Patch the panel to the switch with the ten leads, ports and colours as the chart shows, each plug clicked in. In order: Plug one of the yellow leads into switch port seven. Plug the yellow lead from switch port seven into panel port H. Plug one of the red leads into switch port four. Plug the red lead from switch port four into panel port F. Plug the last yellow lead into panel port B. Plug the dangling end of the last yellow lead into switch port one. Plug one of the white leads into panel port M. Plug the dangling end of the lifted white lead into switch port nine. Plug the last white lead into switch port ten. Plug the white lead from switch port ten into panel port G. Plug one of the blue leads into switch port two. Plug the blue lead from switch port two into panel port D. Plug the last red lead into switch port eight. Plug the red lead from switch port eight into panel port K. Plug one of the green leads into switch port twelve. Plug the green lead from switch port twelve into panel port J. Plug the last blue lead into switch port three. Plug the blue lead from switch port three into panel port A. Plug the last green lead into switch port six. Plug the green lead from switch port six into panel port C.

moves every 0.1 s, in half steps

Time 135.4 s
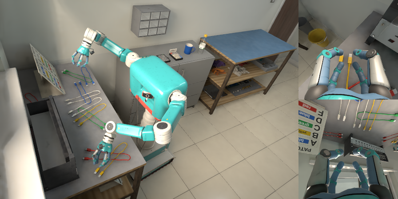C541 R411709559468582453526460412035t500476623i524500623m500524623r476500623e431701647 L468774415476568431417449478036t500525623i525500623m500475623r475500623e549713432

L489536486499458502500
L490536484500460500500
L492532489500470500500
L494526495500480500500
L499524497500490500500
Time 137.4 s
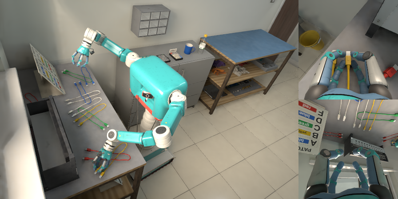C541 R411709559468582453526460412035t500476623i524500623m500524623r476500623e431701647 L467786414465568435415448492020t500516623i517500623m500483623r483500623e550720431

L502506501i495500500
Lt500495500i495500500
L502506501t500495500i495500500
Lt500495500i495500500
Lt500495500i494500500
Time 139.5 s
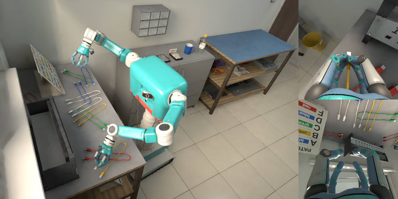C541 R411709559468582453526460412035t500476623i524500623m500524623r476500623e431701647 L467775414465568435415448492003t500502620i506500623m500486621r484500622e552714431

L501484512499502502500
L504470524496502503500
L506456537491502504500
L506448546490502506500
L505442547489502508500
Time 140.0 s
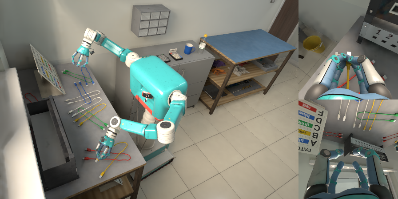C541 R411709559468582453526460412035t500476623i524500623m500524623r476500623e431701647 L468765423461562432417444497003t500502620i506500623m500486621r484500622e553710431

L507444548489502508500
L506444550490502506500
L505442549490502506500
L505444547490502506500
L505444547490502506500
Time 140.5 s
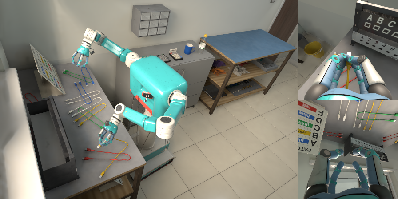C541 R411709559468582453526460412035t500476623i524500623m500524623r476500623e431701647 L469750436455553428421439504003t500502620i506500623m500486621r484500622e551704433

L505444547490502506500
L505444549489502508500
L507444548489502508500e481468520
L505442547488502505500
L506442546488500505500
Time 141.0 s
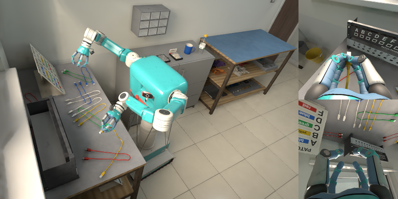C541 R411709559468582453526460412035t500476623i524500623m500524623r476500623e431701647 L470734448451542424425435512003t500502620i506500623m500486622r484500622e546695438

L505444543490500506500
L505440538490502506500
L505436536489502508500e492456525
L504436533489502508500e499438533
L505434531490502506500e505428540
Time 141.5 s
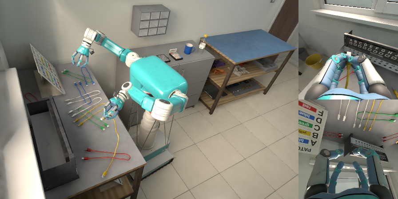C541 R411709559468582453526460412035t500476623i524500623m500524623r476500623e431700647 L471718458447531421430431520003t500502620i506500623m500486622r484500622e543684445

L505436527490502506500r526500483e513428542
L504432524490502506500e513440536
L504430520490502506500e514460525
L503430517490502506500e513470518
L504430513490502506500e515474514
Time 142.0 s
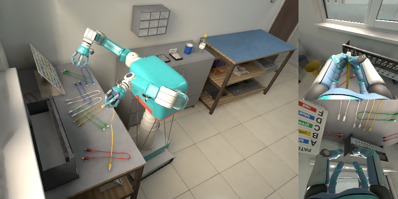C541 R411709559468582453526460412035t500476623i524500623m500524623r476500623e431701647 L471700464444520420435429528003t500502620i506500623m500486622r484500622e547670453

L504426511489502508500e518474513
L502426510489502508500
L502426510490502506500
L502426510490502506500
L504426509489502508500
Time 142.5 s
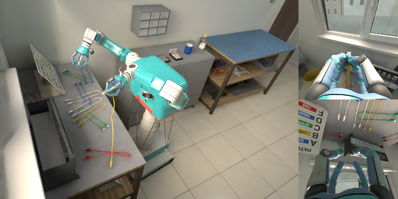C541 R411709559468582453526460412035t500476623i524500623m500524623r476500623e431700647 L471680466441509420440428536003t500502620i506500623m500486622r484500622e552664457

L504426509489502508500
L502426510489502508500
L502428510489502508500
L502428510490502506500
L502424510490502506500
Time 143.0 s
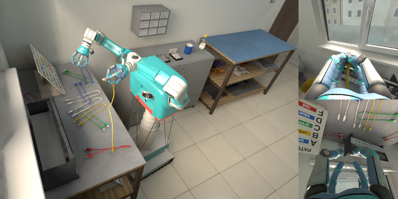C541 R411709559468582453526460412035t500476623i524500623m500524623r476500623e431700647 L471660468440497420445428543003t500502620i506500623m500486622r484500622e556659460

L502426510489502508500
L504428511489502508500e516482517
L504426509489502508500
L504424511489502508500
L502426510489502508500e502494510
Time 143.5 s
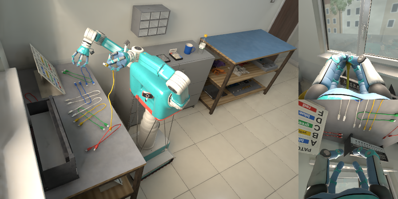C541 R411709559468582453526460412035t500476623i524500623m500524623r476500623e431701647 L472640470439485422451429551003t500502620i506500623m500486622r484500622e559654465

L502428510490502506500e500494509
L503426508490502506500e503490513
L504424511489502508500e505488516
L502430510489502508500
L501446507493502505500
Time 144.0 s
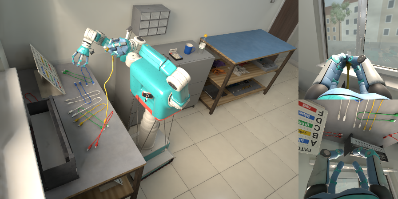C541 R411709559468582453526460412035t500476623i524500623m500524623r476500623e431701647 L472622473439475425456431558003t500502620i506500623m500486622r484500622e559652468

L502460505494502504500t500484488i470500475m500527481r529500480
L503478504t500485489i471500476m500526482r528500481
L504492502t500486490i473500478m500524484r526500483
hold
hold
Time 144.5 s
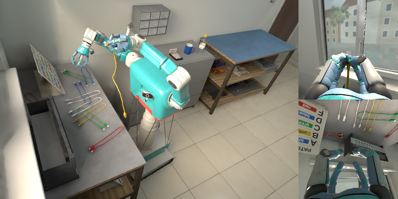C541 R411709559468582453526460412035t500476623i524500623m500524623r476500623e431701647 L472618473439472426457432560003t500502620i506500623m500486621r484500622e560651469

hold
hold
hold
hold
hold
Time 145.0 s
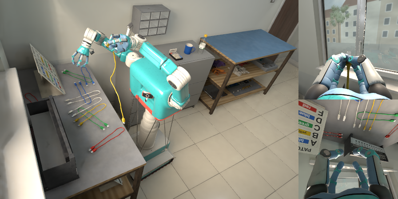C541 R411709559468582453526460412035t500476623i524500623m500524623r476500623e431701647 L472618473439472426458432560003t500502620i506500623m500486621r484500622e560651469

hold
hold
hold
hold
hold
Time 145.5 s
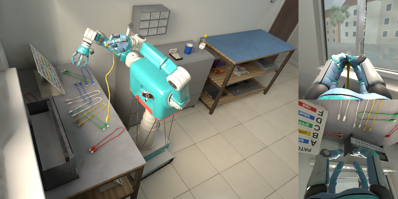C541 R411709559468582453526460412035t500476623i524500623m500524623r476500623e431701647 L472618473439472426457432560003t500502620i506500623m500486621r484500622e560651469

hold
hold
hold
hold
hold
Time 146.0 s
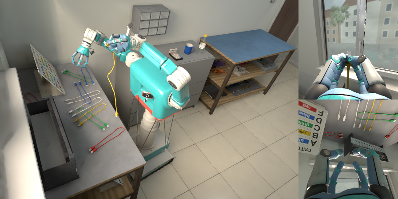C541 R411709559468582453526460412035t500476623i524500623m500524623r476500623e431701647 L472618473439472426457432560003t500502620i506500623m500486621r484500622e560651469

hold
hold
hold
hold
hold
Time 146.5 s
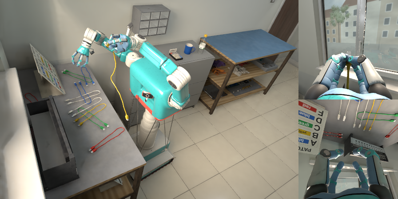C541 R411709559468582453526460412035t500476623i524500623m500524623r476500623e431701647 L472618473439472426457432560003t500502620i506500623m500486621r484500622e560651469

hold
hold
hold
hold
hold
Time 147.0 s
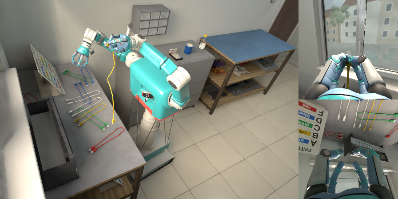C541 R411709559468582453526460412035t500476623i524500623m500524623r476500623e431701647 L472618473439472426457432560003t500502620i506500623m500486621r484500622e560651469

hold
hold
hold
hold
hold
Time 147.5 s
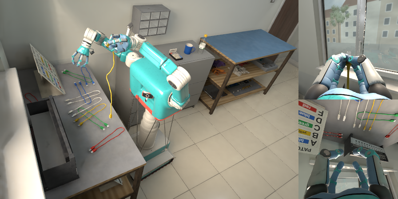C541 R411709559468582453526460412035t500476623i524500623m500524623r476500623e431701647 L472618473439472426457432560003t500502620i506500623m500486621r484500622e560651469

hold
hold
hold
hold
hold
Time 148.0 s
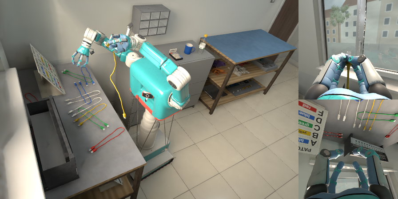C541 R411709559468582453526460412035t500476623i524500623m500524623r476500623e431701647 L472618473439472426457432560003t500502620i506500623m500486621r484500622e560651469

hold
hold
hold
hold
hold
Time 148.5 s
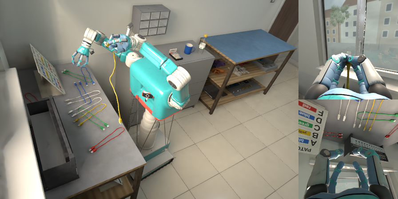C541 R411709559468582453526460412035t500476623i524500623m500524623r476500623e431701647 L472618473439472426457432560003t500502620i506500623m500486621r484500622e560651469

hold
hold
hold
hold
hold
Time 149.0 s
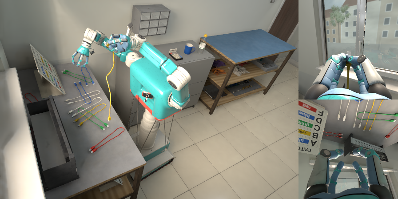C541 R411709559468582453526460412035t500476623i524500623m500524623r476500623e431701647 L472618473439472426457432560003t500502620i506500623m500486621r484500622e560651469

hold
hold
hold
hold
hold
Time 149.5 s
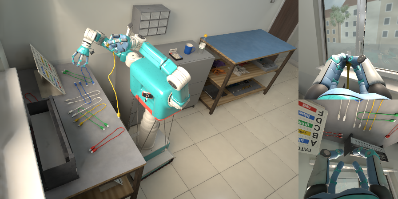C541 R411709559468582453526460412035t500476623i524500623m500524623r476500623e431701647 L472618473439472426457432560003t500502620i506500623m500486621r484500622e560651469

hold
hold
hold
hold
hold
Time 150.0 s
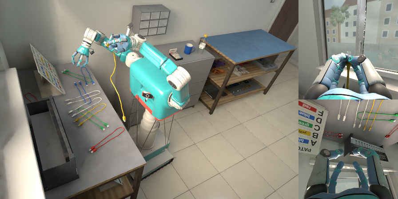C541 R411709559468582453526460412035t500476623i524500623m500524623r476500623e431701647 L472618473439472426457432560003t500502620i506500623m500486621r484500622e560651469

hold
hold
hold
hold
hold
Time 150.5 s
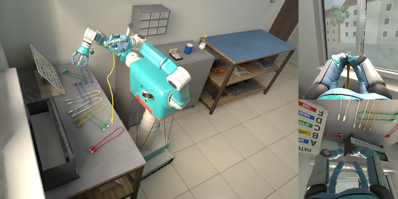C541 R411709559468582453526460412035t500476623i524500623m500524623r476500623e431701647 L472618473439472426457432560003t500502620i506500623m500486621r484500622e560651469

hold
hold
hold
hold
hold
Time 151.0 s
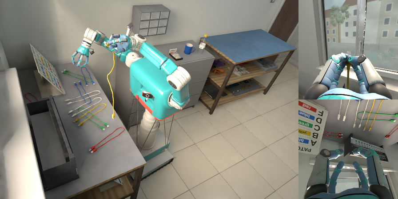C541 R411709559468582453526460412035t500476623i524500623m500524623r476500623e431701647 L472618473439472426457432560003t500502620i506500623m500486621r484500622e560651469

hold
hold
hold
hold
hold
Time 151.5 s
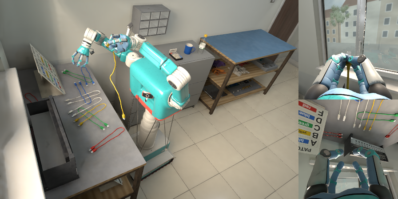C541 R411709559468582453526460412035t500476623i524500623m500524623r476500623e431701647 L472618473439472426457432560003t500502620i506500623m500486621r484500622e560651469

hold
hold
hold
hold
hold
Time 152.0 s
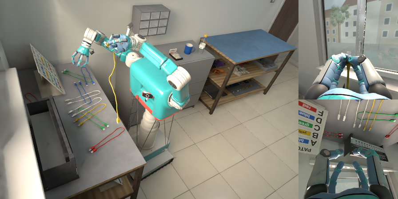C541 R411709559468582453526460412035t500476623i524500623m500524623r476500623e431701647 L472618473439472426457432560003t500502620i506500623m500486621r484500622e560651469

hold
hold
hold
hold
hold
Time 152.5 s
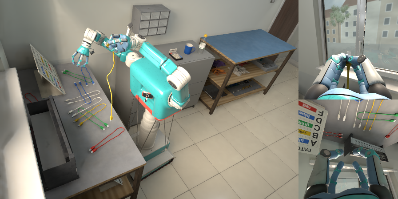C541 R411709559468582453526460412035t500476623i524500623m500524623r476500623e431701647 L472618473439472426457432560003t500502620i506500623m500486621r484500622e560651469

hold
hold
hold
hold
hold
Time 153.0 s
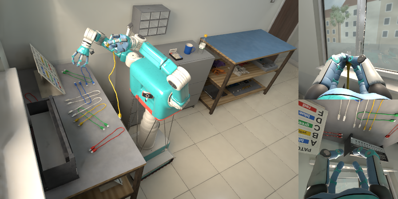C541 R411709559468582453526460412035t500476623i524500623m500524623r476500623e431701647 L472618473439472426457432560003t500502620i506500623m500486621r484500622e560651469

hold
hold
hold
hold
hold
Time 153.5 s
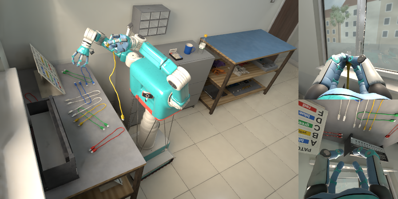C541 R411709559468582453526460412035t500476623i524500623m500524623r476500623e431701647 L472618473439472426457432560003t500502620i506500623m500486621r484500622e560651469

hold
hold
Lm500524485
hold
hold
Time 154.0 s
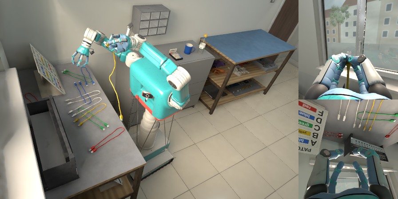C541 R411709559468582453526460412035t500476623i524500623m500524623r476500623e431701647 L472618473439472426457432560003t500502620i506500623m500486622r484500622e560651469

hold
hold
hold
hold
hold
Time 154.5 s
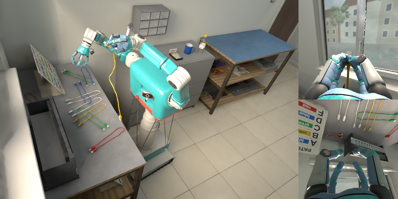C541 R411709559468582453526460412035t500476623i524500623m500524623r476500623e431701647 L472618473439472426457432560003t500502620i506500623m500486622r484500622e560651469

hold
Lm500524484
hold
hold
hold
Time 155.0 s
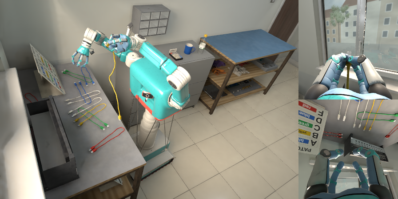C541 R411709559468582453526460412035t500476623i524500623m500524623r476500623e431701647 L472618473439472426457432560003t500502620i506500623m500486622r484500622e560651469

hold
hold
hold
hold
hold
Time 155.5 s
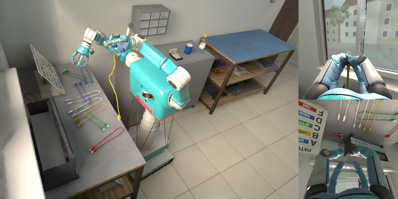C541 R411709559468582453526460412035t500476623i524500623m500524623r476500623e431701647 L472618473439472426457432560003t500502620i506500623m500486622r484500622e560651469

hold
hold
R512500490500502500500 L486496506
R525504477497502501500 L466496514
R543510459496504504500 L437498524
